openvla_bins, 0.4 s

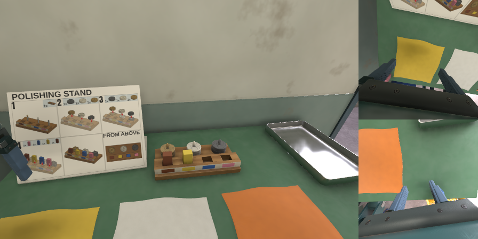R 483 218 314, -6 73 68, 96 -14 23, 55. L -365 109 317, 0 86 52, 99 -6 9, 110. Base. Head -6 31. Camera 468, 0 -85 -52

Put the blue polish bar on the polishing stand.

174 150 112 128 126 128 128 128 128 128 128 128 128 255 128 128 128 128 128
